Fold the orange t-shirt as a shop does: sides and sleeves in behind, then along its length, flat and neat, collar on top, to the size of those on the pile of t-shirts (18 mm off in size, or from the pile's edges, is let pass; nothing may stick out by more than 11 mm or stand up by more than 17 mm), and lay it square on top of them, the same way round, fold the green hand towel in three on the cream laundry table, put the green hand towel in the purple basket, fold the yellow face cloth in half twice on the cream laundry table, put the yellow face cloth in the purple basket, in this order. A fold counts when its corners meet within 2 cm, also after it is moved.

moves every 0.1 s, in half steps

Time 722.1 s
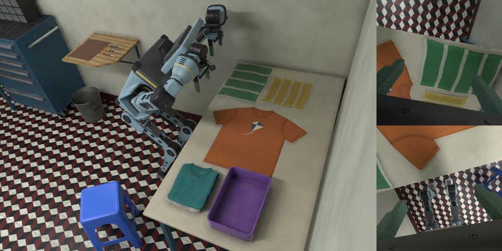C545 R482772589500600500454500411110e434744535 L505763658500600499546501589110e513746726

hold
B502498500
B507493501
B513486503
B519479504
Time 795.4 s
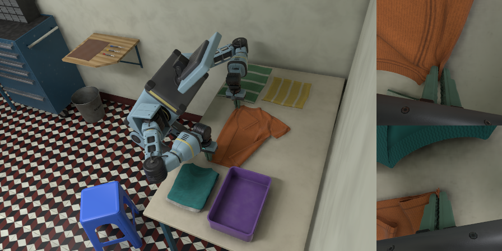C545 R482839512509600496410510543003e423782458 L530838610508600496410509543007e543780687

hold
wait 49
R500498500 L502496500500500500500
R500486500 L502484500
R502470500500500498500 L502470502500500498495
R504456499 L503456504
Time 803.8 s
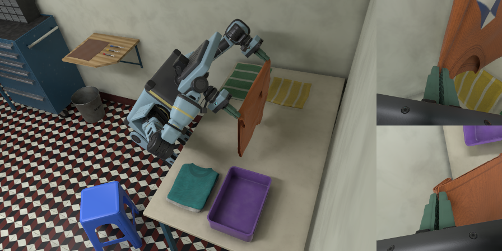C545 R523744492572560466446580526003e434754468 L571744593572560466446580526003e538751677

R543462477491500483500e529512503 L543462479491500483500e507504481
R539468479493500485500 L539468479491500485500e511510478
R530474485494500487500 L530474483494500489500e509510482
R519482491496500490500 L518480489494500491500
R509490494 L509490494
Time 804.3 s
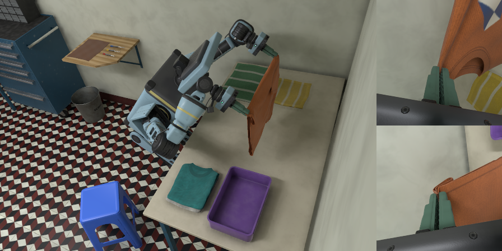C545 R531737489578551463454586522003e439755469 L579737589578551463454586522003e540753672

hold
hold
hold
hold
hold
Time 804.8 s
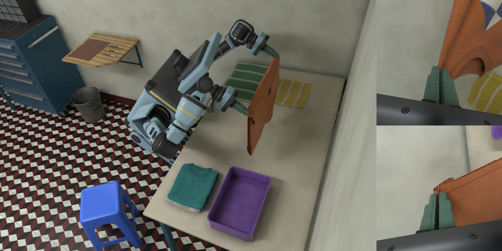C545 R532737488578550463455586522003e440755469 L579737589578550462455586522003e540753672

hold
hold
hold
hold
hold
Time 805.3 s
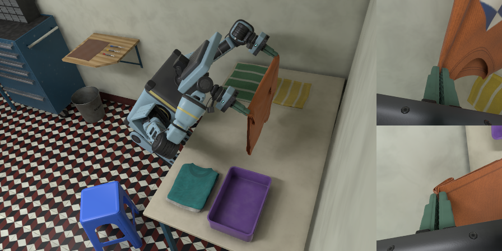C545 R532737488578550463455586522003e440755469 L579737589578550462455586522003e540753672

hold
hold
hold
hold
hold
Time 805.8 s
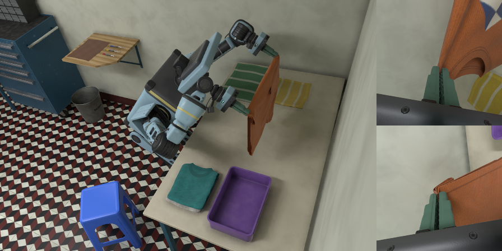C545 R532737488578550463455586522003e440755469 L579737589578550462455586522003e540753672

hold
hold
hold
hold
hold
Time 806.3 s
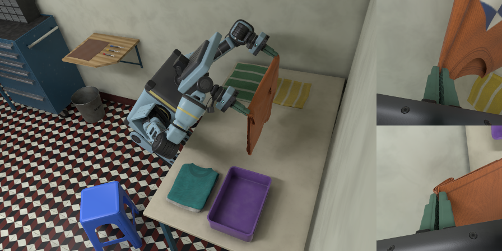C545 R532737488578550463455586522003e440755469 L579737589578550462455586522003e540753672

hold
hold
hold
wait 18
R500502500 L500502502
R498512500 L500512502
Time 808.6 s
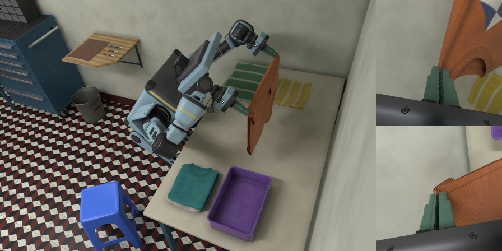C545 R532737488578550463455586522003e439755469 L579737589578550462455587522003e540753672

R496524503501502504500 L498522502503500504500
R494536503503500508500 L494536503503498508500
R489544506506500509500 L489544506506498509500
R479546509506500513500 L480548511506500513500
R470544515507500515500 L468544517507500515500
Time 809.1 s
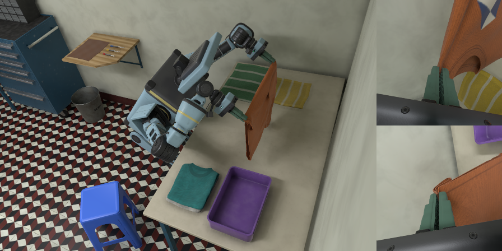C545 R528748490573558465447581525003e438758467 L576748591573558465447581525003e541756674

R459540521507500515500 L459540523509500515500
R449540525507500515500 L451538524509500515500
R447538525509500517500 L448536527509500515500
R449538525509500517500 L448536527509500517500
R452538526509500517500 L452538526509500517500
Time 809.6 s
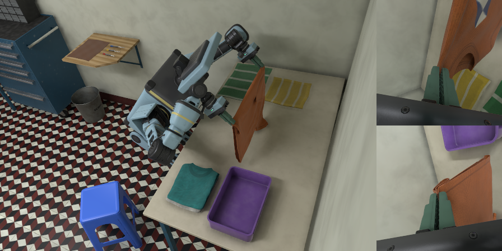C545 R514759497564570470436571530003e434760465 L562758597564571470436571531003e540758678

R451538524509500519500 L453538524509500519500e494498515
R451536524509500521500 L451538524509500519500
R451536524509500519500 L451536524509500519500
R451538524509500519500e486498498 L453538524509500519500
R451538522509500519500 L451538524509500519500
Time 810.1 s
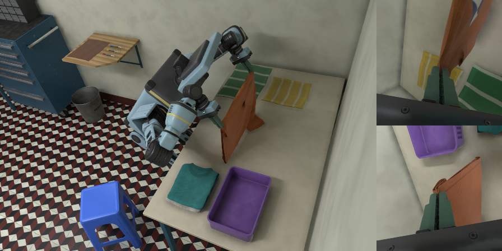C545 R501769503551583476425556536003e431761464 L549769604551583476425556536003e540759682

R453538524509500519500 L452538526511500520500
R453540524509500521500 L454538526511500520500
R453540522510500523500 L453540524509500521500
R453540524510500523500 L453540524509500521500
R453540524509500521500 L453540524511500520500
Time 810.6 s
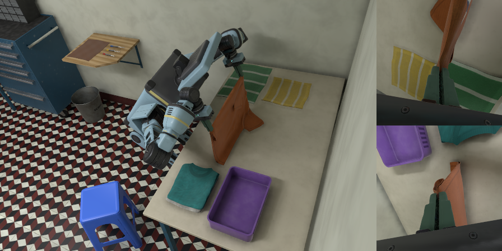C545 R488780510534593484416537540003e429763463 L536780610534593483416538540003e540762684

R453540524509500521500 L455540524512500522500
R453540522512500522500 L455540524512498522500e499508508
R455540522511500520500 L455540524509498521500e496506513
R459538521509500519500 L457536523509500519500
R463534520507500517500 L463532520509502517500
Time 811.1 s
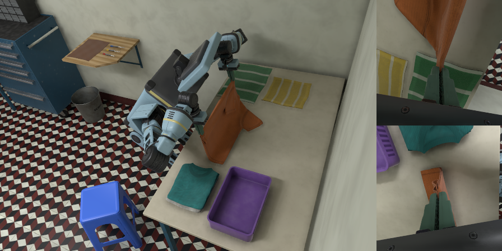C545 R476790516516598492411518542003e426767461 L524790616516598492411517542003e539764687

R472526515507500515500 L472526515506500513500
R479518509506500511500e492500499 L479520509506500509500
R488510504 L491510506503500506500
L496502503
hold
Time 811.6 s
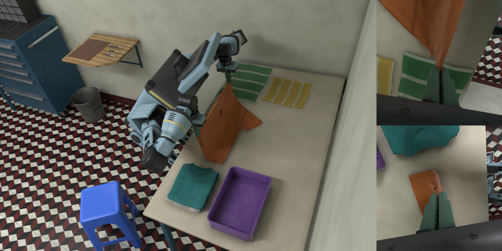C545 R472794517510599495410511543003e425768461 L520794618510599495410511543003e540766688

hold
hold
hold
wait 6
R502500500 L502500500
R508500497500500502500 L508500497500500502500
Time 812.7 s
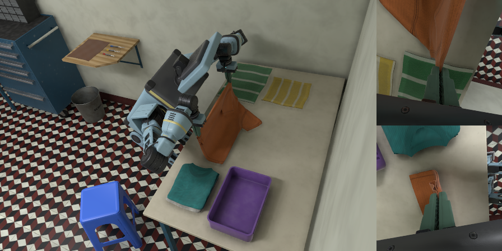C545 R472794517510599495410511543003e425768461 L520794618510599495410511543003e540766688

R515500493 L515500491
R523500490 L524500486
R530498485 L532498483502500502500
R536498482500500502500 L535498480
R538500482 L537500478e502494489
